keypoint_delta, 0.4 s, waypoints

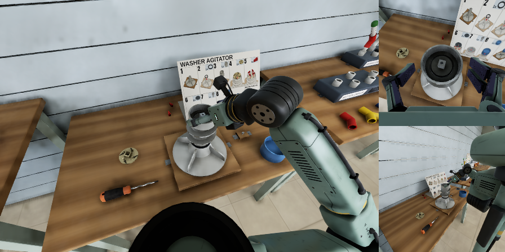R 52 357 361, -39 71 59, 83 0 55, 112. Base. Head 2 49. Camera 608, 0 75 66, 100 0 0

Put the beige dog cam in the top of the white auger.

R460449480543515508480522458 B500500500
